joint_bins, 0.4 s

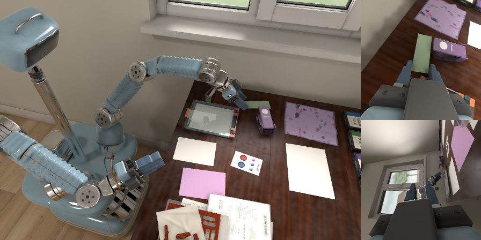R joints 48 -19 36 129 -66 -61 140, 482 -156 849, 75 63 21, 16 13 -98, 26. L joints -9 30 8 54 -45 62 31, 711 253 784, 68 18 -71, 27 -96 1, 45. Torso joints 135. Camera 666 -537 1480, -19 65 -73, 96 28 0

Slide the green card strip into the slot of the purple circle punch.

128 128 128 128 128 128 128 71 127 134 128 120 128 129 127 118 128
